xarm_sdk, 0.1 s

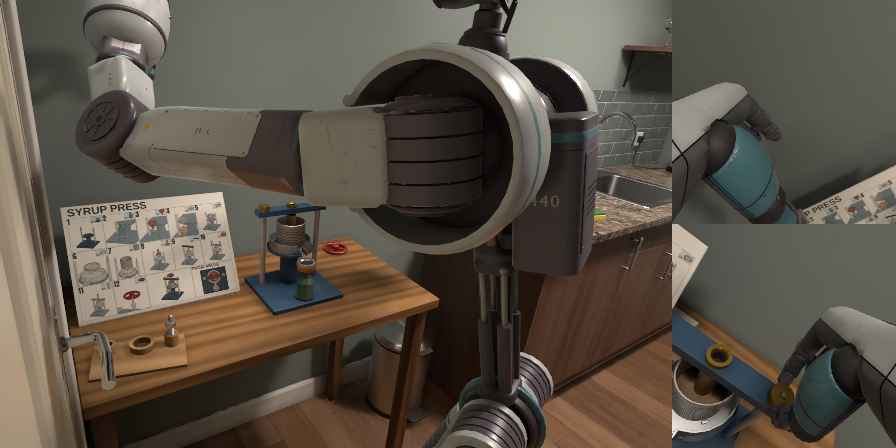R 586 -339 279, 2 -1 -100, 96 -28 2, 12, tips 17 35 153, 25 80 155, 9 56 79. L 856 36 611, 0 1 -100, -94 34 0, 78, tips 21 11 153, 22 -119 156, 8 -55 93. Base. Camera -184 685 705, 52 -77 -37, -80 -59 8
right.set_servo_cartesian([586.0, -338.6, 278.6, 179.0, 0.0, 73.9])
right.set_gripper_position(88)
right.move_thumb(17.3, 35.1, 152.8)
right.move_index(24.7, 79.7, 154.7)
right.move_middle(9.1, 56.0, 78.6)
left.set_servo_cartesian([856.1, 35.8, 611.0, 179.7, 0.2, -110.0])
left.set_gripper_position(554)
left.move_thumb(21.5, 11.2, 152.6)
left.move_index(22.0, -118.8, 155.9)
left.move_middle(8.5, -54.6, 93.0)
base.move(0.0, 0.0, 0.0)

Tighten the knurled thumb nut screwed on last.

right.set_servo_cartesian([586.1, -338.1, 278.0, 179.0, 0.0, 73.2])
right.set_gripper_position(90)
right.move_thumb(16.5, 35.1, 152.6)
right.move_index(23.4, 79.2, 154.5)
right.move_middle(9.1, 56.1, 78.4)
left.set_servo_cartesian([837.4, -2.2, 582.3, 179.7, 0.2, -111.7])
left.set_gripper_position(472)
left.move_thumb(21.5, 1.1, 153.0)
left.move_index(21.4, -113.3, 154.3)
left.move_middle(8.3, -54.5, 93.1)
base.move(0.1, -0.2, 0.0)
